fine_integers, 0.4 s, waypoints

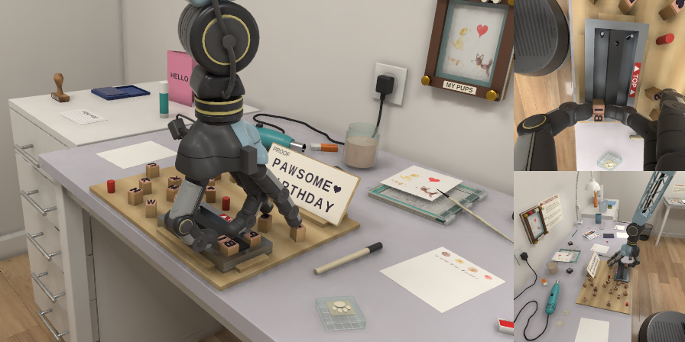R 492 -243 39, 6 -1 -100, 100 -5 6, 18, tips 0 -22 158, 30 109 169, 0 19 161, -30 111 168. Base. Camera 75 -712 399, 66 65 -38, 72 -70 5
49183,-24292,3909,22416,21356,584,1755,0,-2217,15808,3034,10948,16931,0,1868,16069,-3034,11071,16796,0,0,0

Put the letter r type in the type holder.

49285,-23112,5283,21662,22256,596,1821,0,-2200,15815,3034,10926,16994,0,1827,16061,-3034,11166,16700,-79,0,1
